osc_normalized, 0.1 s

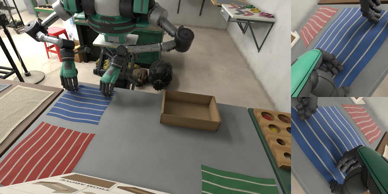R 436 -88 815, -1 -1 -100, 92 38 -1, 31, tips 15 23 124, 21 70 125, 4 68 125, -12 68 121, -28 71 109. L 433 97 815, 0 0 -100, -93 37 0, 34, tips 15 -21 124, 21 -71 125, 4 -70 125, -12 -69 121, -28 -70 109. Base. Camera 1071 385 1357, -76 -10 -65, -17 98 5

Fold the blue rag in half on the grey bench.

[0.003, 0.004, 0.003, 0.000, 0.000, 0.000, 0.52, 0.000, 0.000, 0.000, 0.000, -0.008, 0.000, 0.000, -0.009, 0.000, 0.000, -0.009, 0.000, 0.000, -0.009, 0.000, 0.006, -0.004, 0.001, 0.000, 0.000, 0.000, 0.44, 0.000, -0.006, 0.002, 0.000, 0.000, 0.000, 0.000, 0.011, 0.001, 0.000, 0.009, 0.000, 0.000, 0.009, 0.000, 0.000, 0.000, 0.000]
